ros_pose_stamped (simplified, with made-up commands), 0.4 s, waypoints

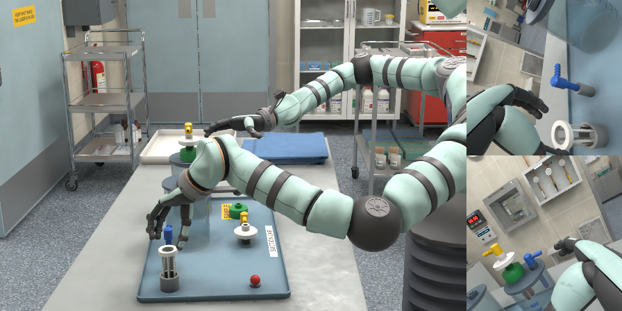R 623 -49 180, 10 96 -24, 99 -11 0, 81, tips 13 -31 89, 18 110 90, 3 110 91. L 628 404 106, 16 28 -95, -88 48 0, 55, tips 12 -6 104, 18 -73 105, 4 -74 105. Base. Camera 222 1432 620, 25 -92 -30, -97 -25 -2
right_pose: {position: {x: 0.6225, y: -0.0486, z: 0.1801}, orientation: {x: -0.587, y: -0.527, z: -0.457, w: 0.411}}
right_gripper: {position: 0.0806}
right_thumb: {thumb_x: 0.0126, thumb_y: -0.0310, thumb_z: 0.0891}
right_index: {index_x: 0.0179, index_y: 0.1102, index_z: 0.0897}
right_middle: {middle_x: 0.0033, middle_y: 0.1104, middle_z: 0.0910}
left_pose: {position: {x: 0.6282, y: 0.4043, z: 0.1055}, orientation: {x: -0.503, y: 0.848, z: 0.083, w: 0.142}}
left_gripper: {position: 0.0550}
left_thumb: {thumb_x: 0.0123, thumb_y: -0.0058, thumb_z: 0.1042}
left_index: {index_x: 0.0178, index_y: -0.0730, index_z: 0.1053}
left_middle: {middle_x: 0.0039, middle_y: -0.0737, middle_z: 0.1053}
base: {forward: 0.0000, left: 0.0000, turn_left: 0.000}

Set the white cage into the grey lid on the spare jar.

right_pose: {position: {x: 0.6224, y: -0.0483, z: 0.1801}, orientation: {x: -0.587, y: -0.527, z: -0.457, w: 0.411}}
right_thumb: {thumb_x: 0.0127, thumb_y: -0.0312, thumb_z: 0.0889}
right_index: {index_x: 0.0179, index_y: 0.1102, index_z: 0.0896}
left_pose: {position: {x: 0.6290, y: 0.4088, z: 0.0879}, orientation: {x: -0.507, y: 0.846, z: 0.084, w: 0.141}}
left_gripper: {position: 0.0239}
left_thumb: {thumb_x: 0.0123, thumb_y: -0.0186, thumb_z: 0.1043}
left_index: {index_x: 0.0178, index_y: -0.0590, index_z: 0.1054}
left_middle: {middle_x: 0.0039, middle_y: -0.0597, middle_z: 0.1054}
base: {forward: 0.0000, left: -0.0001, turn_left: 0.000}
